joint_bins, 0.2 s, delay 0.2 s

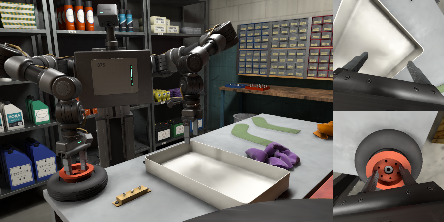R joints 103 24 -118 103 -65 6 -61, 516 -196 66, 0 1 -100, 75 -66 -1, 58. L joints 116 32 -126 118 -61 10 -137, 472 248 121, 0 0 -100, -79 62 0, 110. Torso joints 698. Base. Camera 1403 -138 460, -93 28 -23, 30 95 -3

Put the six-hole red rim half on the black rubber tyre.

126 128 128 128 129 126 128 143 128 128 128 129 128 128 128 255 128 128 128 128
